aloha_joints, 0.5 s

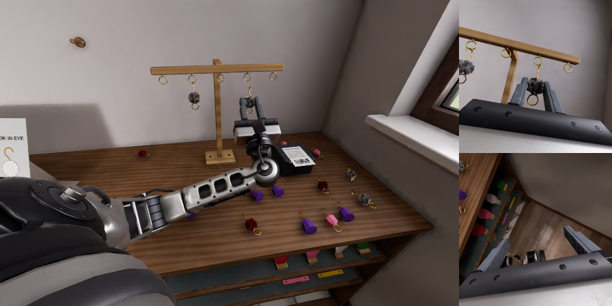R joints 74 69 -69 136 73 -90 -115, 376 -240 931, 34 0 -94, -1 -100 0, 110. L joints 26 32 -33 107 -76 -80 -107, 517 345 1071, 56 66 50, 77 -64 0, 31. Torso joints 357. Base. Head 41 35. Camera 106 58 1247, 61 54 -57, 66 -75 0
[0.457, 0.563, -0.577, 1.873, -1.318, -1.398, -1.859, 0.28, 1.296, 1.199, -1.199, 2.374, 1.266, -1.578, -2.003, 1.00, 0.357, 0.000, 0.000, 0.000, 0.721, 0.612]

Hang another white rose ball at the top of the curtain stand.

[0.487, 0.590, -0.546, 1.788, -1.283, -1.342, -1.792, 0.26, 1.296, 1.198, -1.199, 2.374, 1.266, -1.578, -2.003, 1.00, 0.357, 0.000, 0.000, 0.000, 0.721, 0.612]
